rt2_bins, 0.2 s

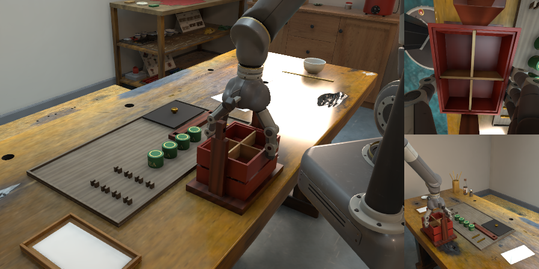R 350 207 115, 1 0 -100, 78 62 1, 134, tips 0 -79 177, 30 78 178, 0 78 178, -30 78 178. Base. Camera -400 562 567, 84 -27 -47, -29 -96 4

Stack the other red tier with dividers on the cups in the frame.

0 128 127 123 128 128 128 55 128 120 128 128 132 128 128 132 128 128 131 128 128 128 128
